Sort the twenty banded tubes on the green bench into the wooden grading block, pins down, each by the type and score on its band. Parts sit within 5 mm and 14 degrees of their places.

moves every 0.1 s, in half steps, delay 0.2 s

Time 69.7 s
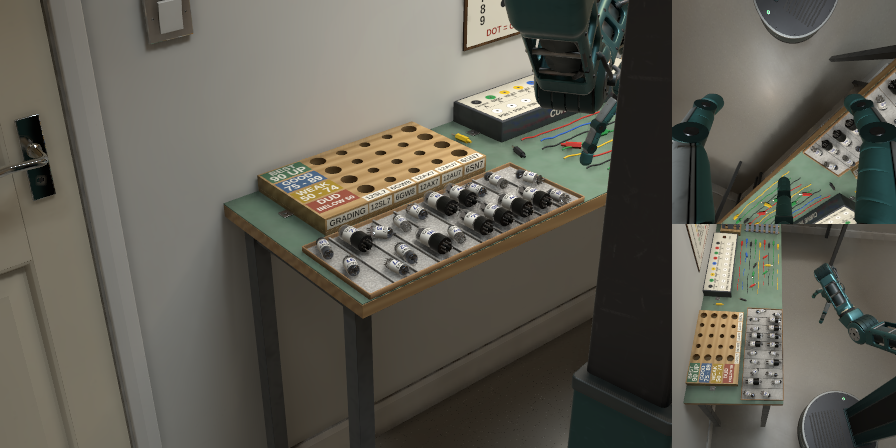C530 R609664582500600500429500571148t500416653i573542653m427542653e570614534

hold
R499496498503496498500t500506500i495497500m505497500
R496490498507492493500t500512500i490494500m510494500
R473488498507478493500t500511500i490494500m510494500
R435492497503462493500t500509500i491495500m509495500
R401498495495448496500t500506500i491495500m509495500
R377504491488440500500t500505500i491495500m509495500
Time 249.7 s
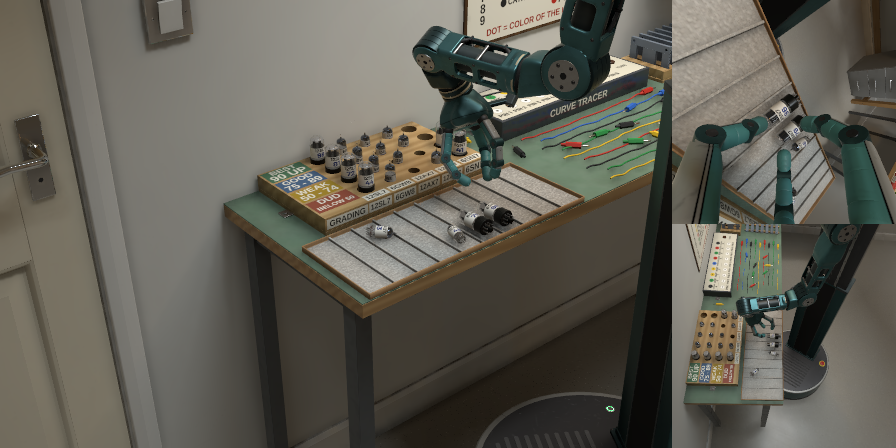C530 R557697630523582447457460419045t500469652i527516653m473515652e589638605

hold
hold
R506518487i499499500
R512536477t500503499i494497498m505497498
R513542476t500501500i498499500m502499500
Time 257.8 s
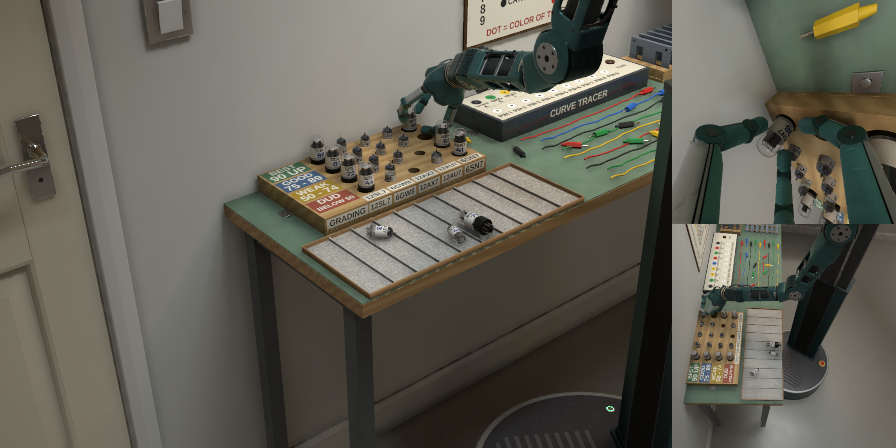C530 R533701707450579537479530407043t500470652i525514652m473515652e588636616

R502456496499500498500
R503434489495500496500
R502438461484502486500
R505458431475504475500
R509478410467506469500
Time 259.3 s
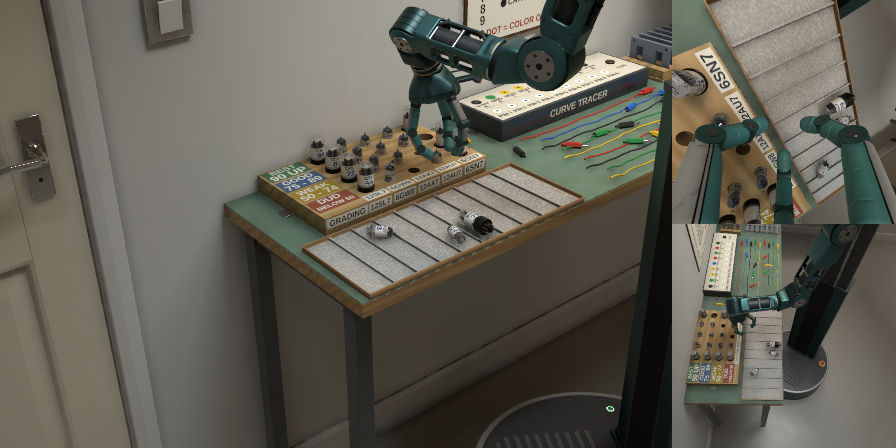C530 R542693650517595473467479408044t500470652i526515652m473515652e580636610

R509530408464508464500
R507526442477506477500
R503518475489504490500
R503510493
hold
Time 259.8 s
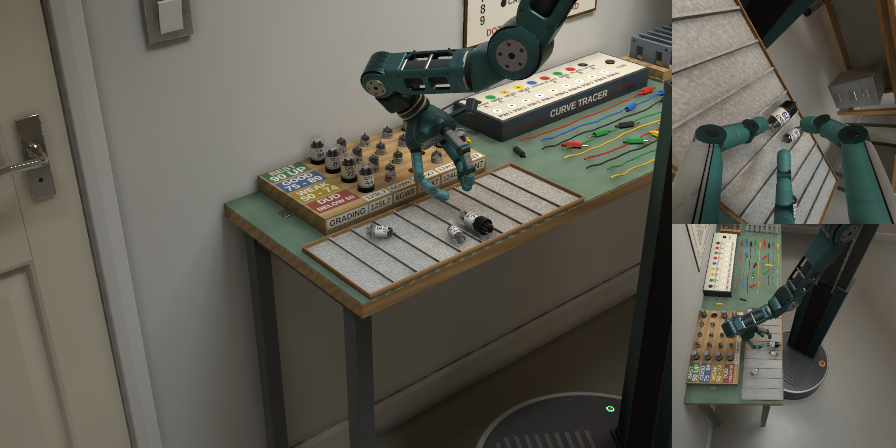C530 R545699624542570443451464420044t500470652i526515652m473515652e568631613

hold
hold
R505516492t500502500i498499500m502499500
R511532484502502499500i497498499m503498499
R515538479t500505499i493496498m507496498
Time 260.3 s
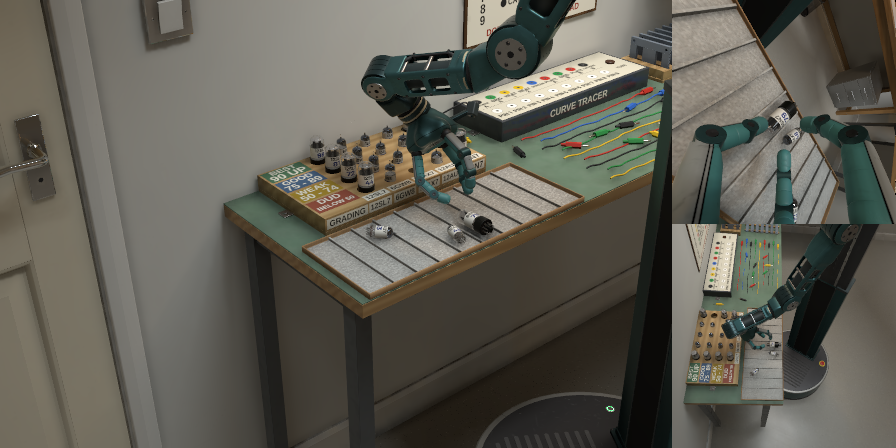C530 R546700623542569441450464421044t500470652i526515652m473515652e567631614

R514534480t500499500i499500500m501500500
R511526484t500503499i496497499m504498499
R508518490t500500501i502501501m498501501
R502510496t500503499i497498499m503498499
Rt500499501i503502501m498501501
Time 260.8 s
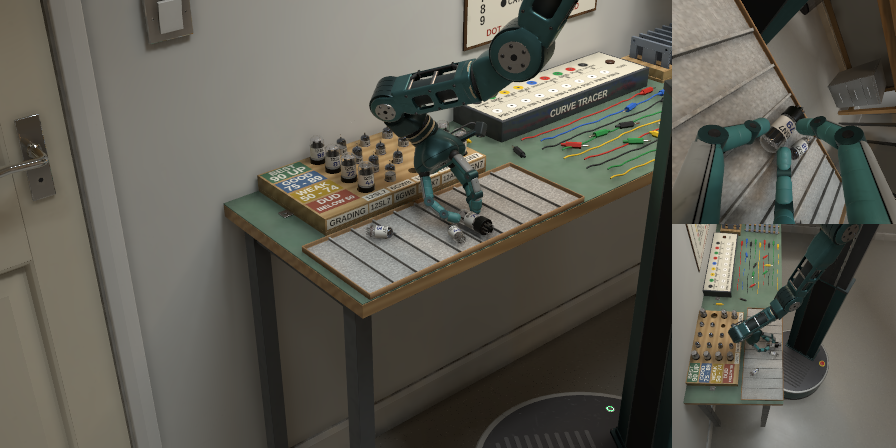C530 R549709618542569441449464422035t500473651i521512651m478513651e568632612

R500500500
hold
Rt500501501i499499501m501499501
Rt500504500i493496500m507496500
Rt500505500i491495500m506497500
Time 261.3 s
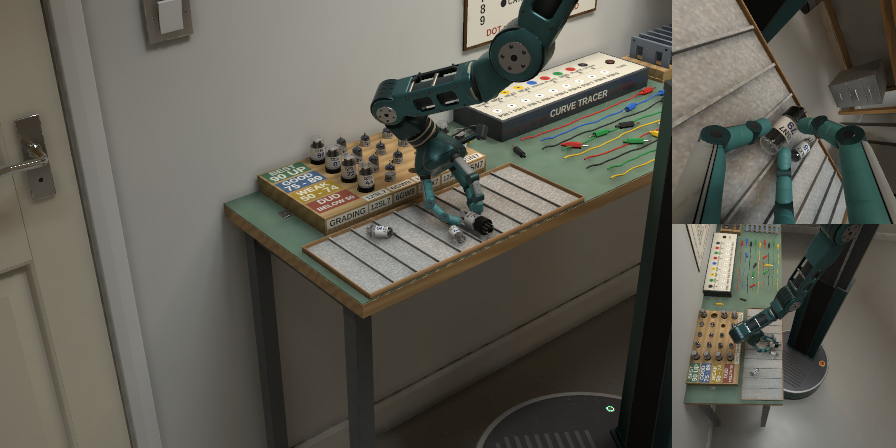C530 R549710618542570442449464421037t500474652i524514652m477513652e568632612

Rt500503500i495497500m502499500
Rt500502499i499500499m502499499
Rt500505497i496498497m508495496
Rt500509496i491495495m514492494
Rt500511495i489494494m516491492
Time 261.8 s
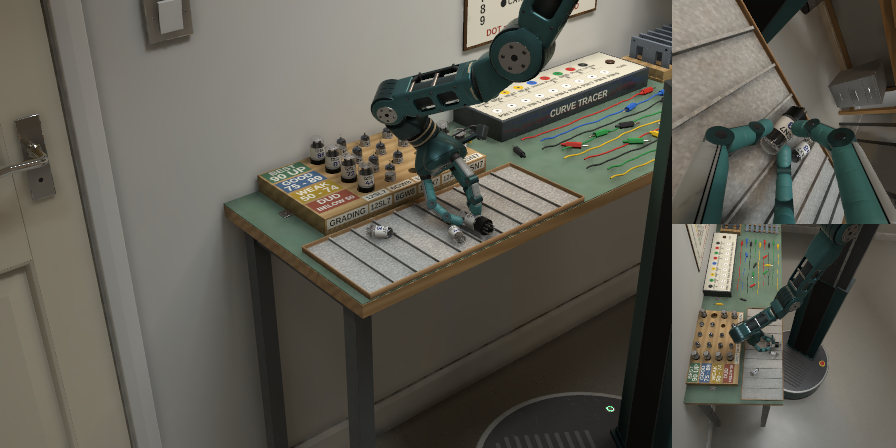C530 R549710618542569441449464422028t500476653i517510652m479512653e568632612

Rt500511496m514492493
hold
Rt500510496i495497498m513493494
Rt500509497i497498500m511493495
Rt500510496i496498499m513492494
R500494500t500511496i495497498m514491493
R500484500501500502500
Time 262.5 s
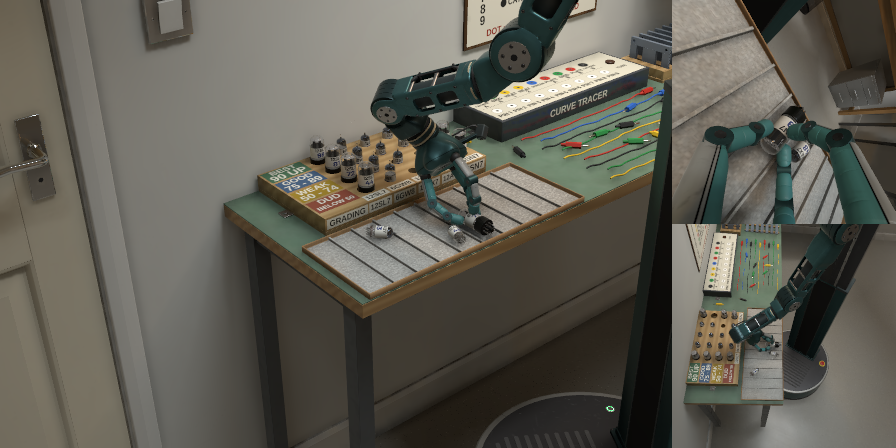C530 R549710618542569441449464422023t500477652i512507649m481511652e568632612

R500464500501498506500t500510496i497498499m512492494
R502448499506494513500i499499499m512492494
R505450497512488523500m513491494
R507454496518484533500t500512495i498498498m514490492
R502444508526484538500i498498499m514490493
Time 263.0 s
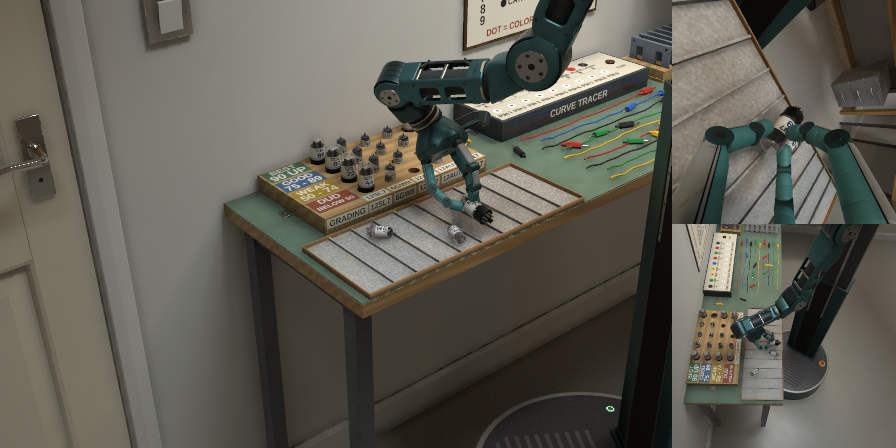C530 R549701618538574445454464419021t500477652i510506649m481511652e575635609

R495432526534490536500m514490493
R483436560543506525500t500511495m513490493
R471450590545524512500m513490493
R466466610542538503500m513490493
R466478617537546499500m513489493
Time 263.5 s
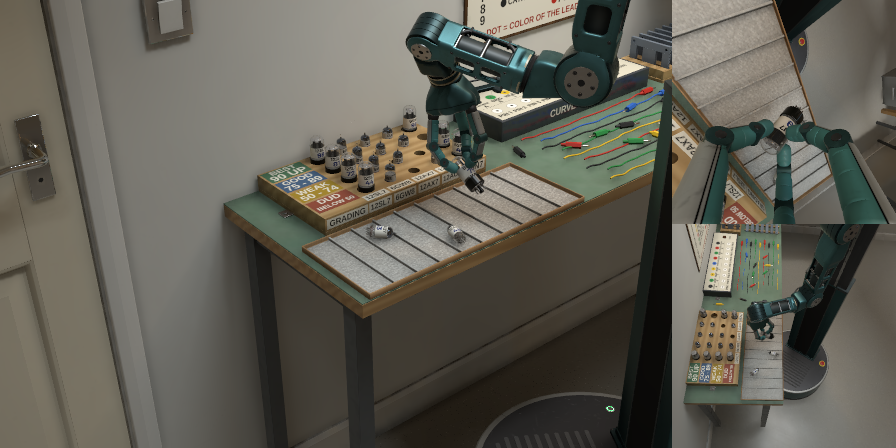C530 R548688625518594470469476408021t500477652i510506649m481511652e592639600

R470486619531550497500m513489492
R475488621528552497500i498499499m513489492
R481490622531552497500m513489492
R483492623535550500500m512489493
R490498621544540506500m512489493
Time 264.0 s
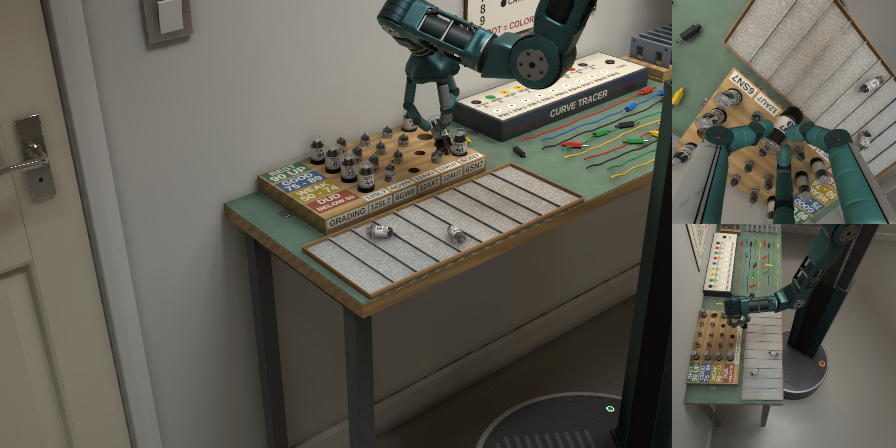C530 R538682659511599498430506429021t500477652i510506649m481511652e577635611

R494504621551530511500i499499500m512488493
R500516612553524514500m512488493
R503528601551520514500m512488493
R504540563533512508500m512488493
R500546523514504503500m512488493
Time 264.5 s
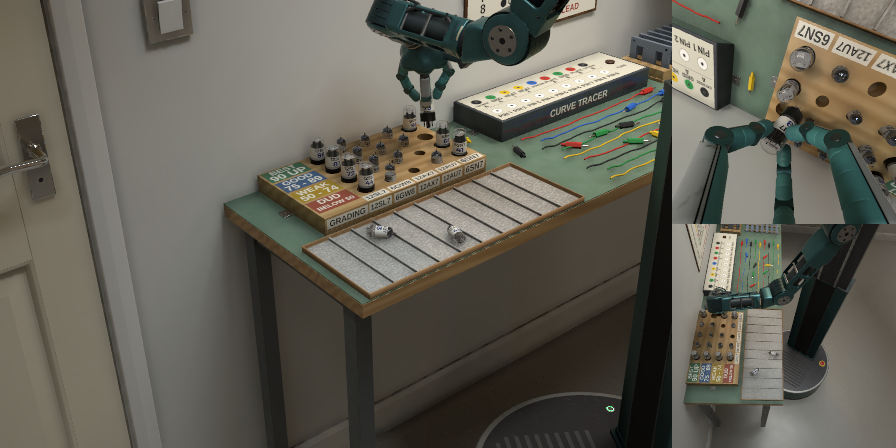C530 R536683689508595531411521458021t500477652i510506649m481511652e567629622

R498534504i500499500m512488493
R499518498501500502500i500499500m512488493
Ri500499500m512488493
Ri500499500m512487493
Ri500499500m512487493
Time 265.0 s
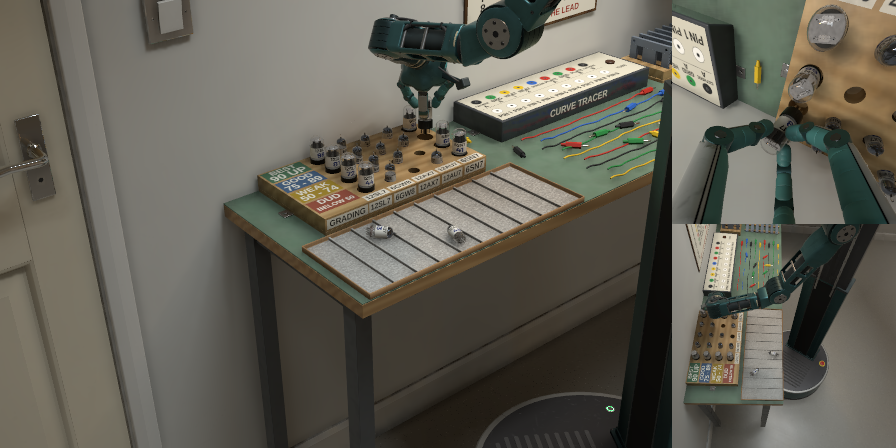C530 R536691698506589544408522467021t500477652i510506649m481511652e565627625

R500500500t499511495i501499500m512487492
Rt499511495m512487492
R500504500501500502500t499511495m512487492
R500508500504498502500t499512495m511487492
R501516497t499512495i500499500m511487492
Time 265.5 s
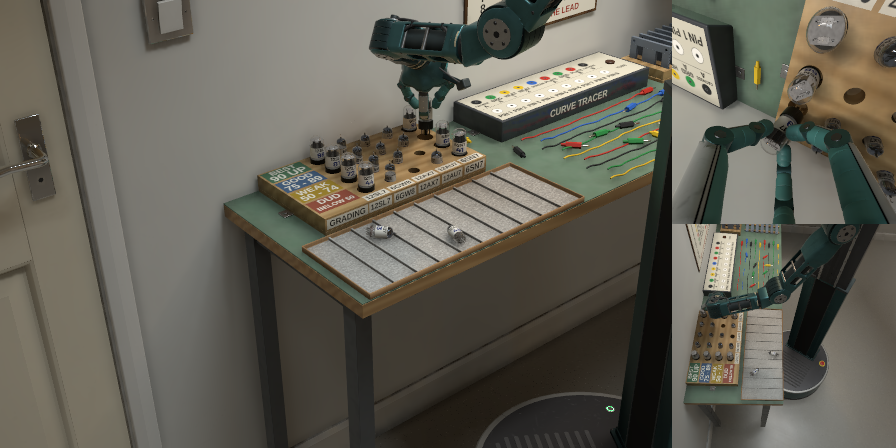C530 R536692698506589544408522467021t500477652i510506649m481511652e566627625

R500522496t499512495i500499500m511487493
R498518497t499512495i501499500m511487493
R498512501t499512495i501499500m511487493
R499508505t499512495i501499500m511487493
R502506508t499512495i500499500m511487493
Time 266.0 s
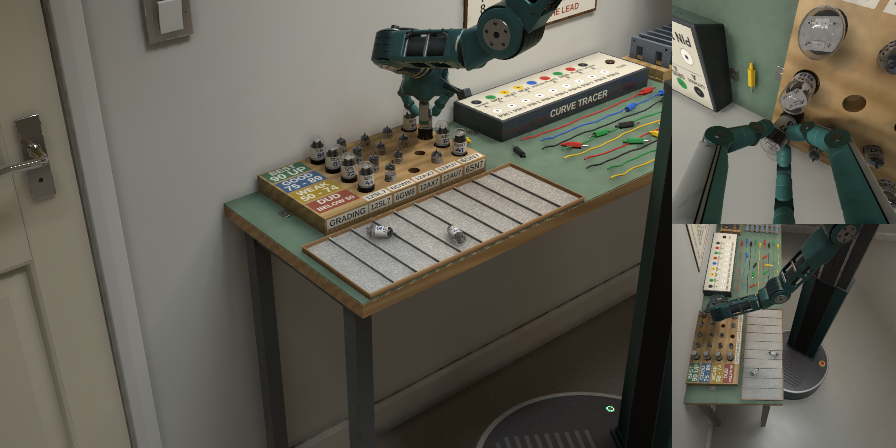C530 R536696697504589546408522466021t500477652i511506649m481511652e565627625

R503506505t499512495i500499500m511487493
R500510500t499512495i500499500m511487493
R498508492t499512495i500499500m511487493
R498506485t499512495i500499500m511487493
R499506482t499512495i500499500m511487493
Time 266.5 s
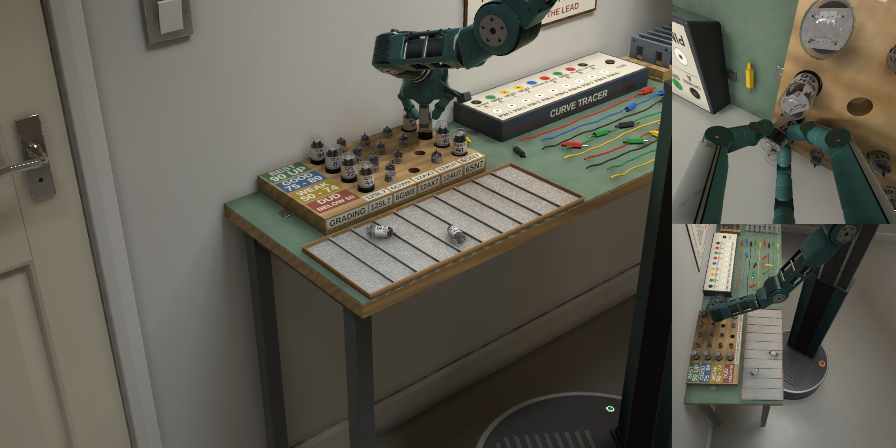C530 R536698698504589546408522466022t500477652i511506649m481511652e564626626

R498508485t499511496i494497497m511488494
R498506489m511488494
Rm511488493
Rt499512495i502501501m512487493
Rt499512495m512486492
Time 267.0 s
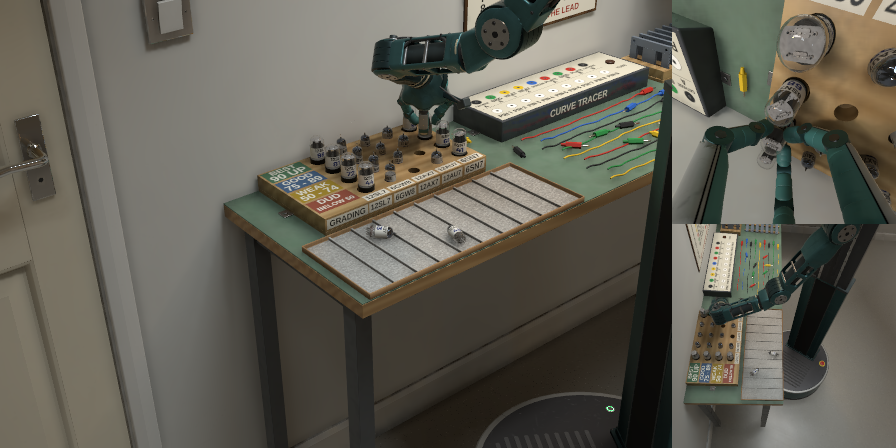C530 R536700695504589546408522466019t500477652i507504647m481511652e565627624

Rt499509497m510491495
Rt500503499i499500500m503496499
Rt500499500i499499499m499500500
Rt500499500i500500499m499501500
Rt500498500i501501500m499501500
Rt500498499i502501500m498501499
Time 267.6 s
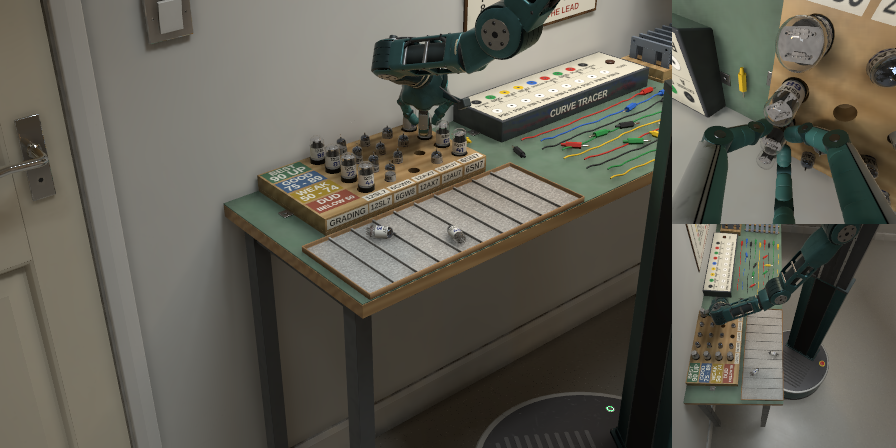C530 R536700695504589546408522466021t500476653i508505648m480511653e565627624

Rt500495499i508504501m495503499
Rt500494500i514508503m495503500
Rt500497500i514508504
Ri510506503
R500498500i506503502
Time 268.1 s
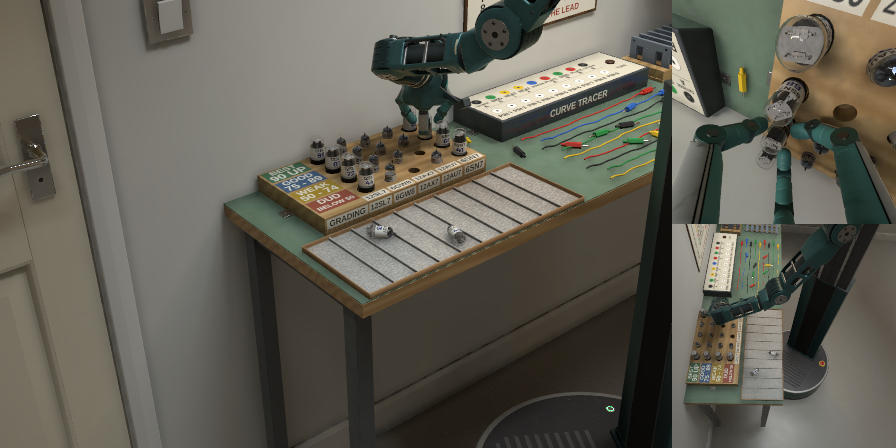C530 R536700695504589546408522466037t500469652i518510649m475515652e565627624

R500492500
R500484496498502501500i502501501
R495464480495510508500
R489450455490520518500
R481460423484534531500
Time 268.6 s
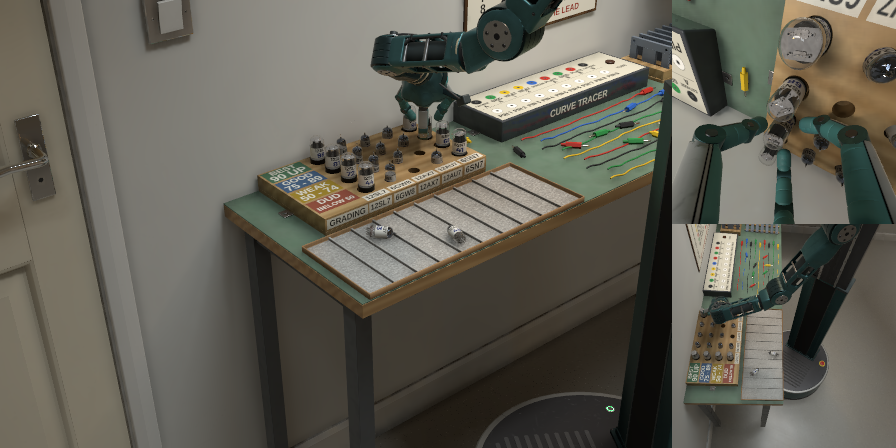C530 R536697694504589545408521467044t500469652i526515652m474515652e565627624

R477482397478544541500
R475498386480542552500
R478506387483538557500
R480510390480540556500
R480512395476546552500
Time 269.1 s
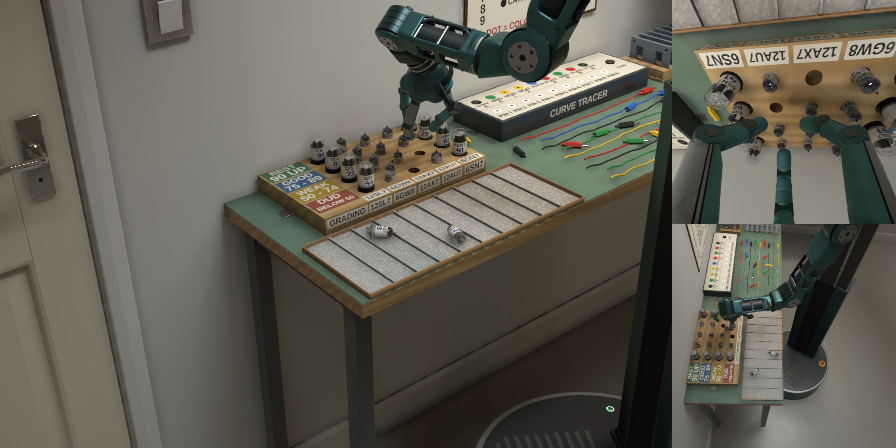C530 R530691670483593533401483499044t500469652i526515652m474515652e574633615

R478514394469550545500
R477516392465550538500
R475516389461550536500
R474518385462552537500
R478520383467552541500
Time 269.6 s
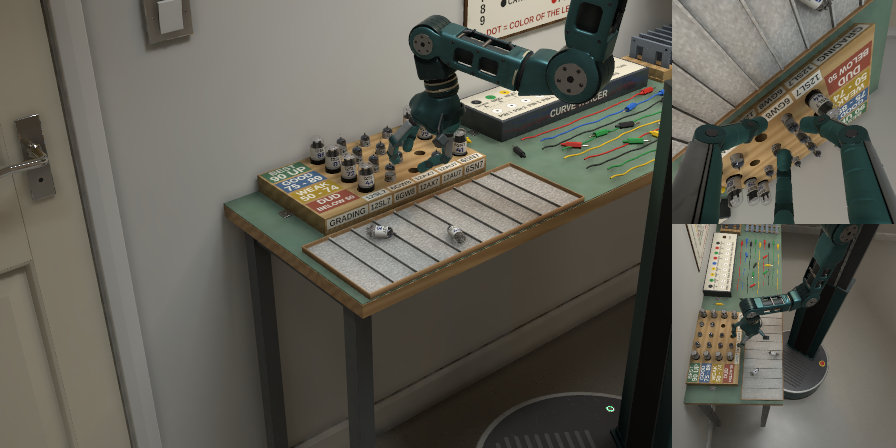C530 R524693644460588525422453541044t500469652i526515652m474515652e590638602

R481522385470548544500
R485522394474544542500
R486520412480538536500
R493520446487526524500
R497520476491512512500
